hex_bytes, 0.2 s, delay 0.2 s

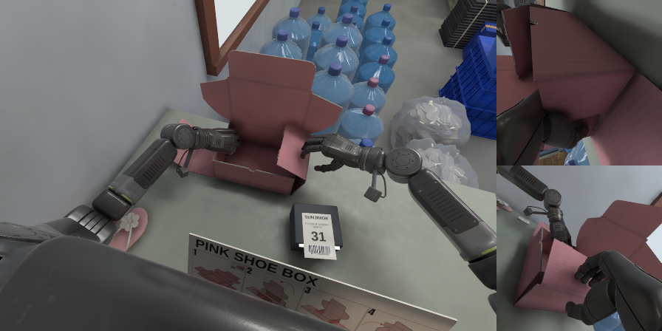R 181 552 383, -42 86 27, -71 -50 50, 40, tips 15 19 124, 21 74 125, 4 75 125, -12 75 122, -28 77 109. L -68 634 511, 11 73 68, -98 -5 21, 0, tips 16 -39 124, 21 -52 125, 5 -51 125, -13 -49 123, -28 -49 110. Base. Head 17 56. Camera 667, 0 83 55, 100 0 0

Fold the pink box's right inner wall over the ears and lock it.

80680B7FD7D780D7ED927800800800800800800800800800800800800800800800800800800800800800FFC800800800800800800800800800800800800800800800800800800800800
